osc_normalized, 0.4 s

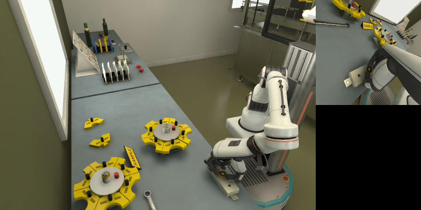R 542 440 23, 0 0 -100, 64 -77 0, 11, tips 24 42 154, 25 87 156, 9 61 104, -14 57 92, -30 56 83. Camera 894 895 700, -19 -82 -55, -97 24 -3

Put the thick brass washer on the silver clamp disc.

[0.001, -0.008, 0.088, 0.000, 0.000, 0.000, 1.00, 0.001, 0.018, -0.002, 0.002, -0.019, -0.001, 0.001, 0.000, -0.028, 0.001, -0.002, -0.029, 0.003, 0.007, -0.020]
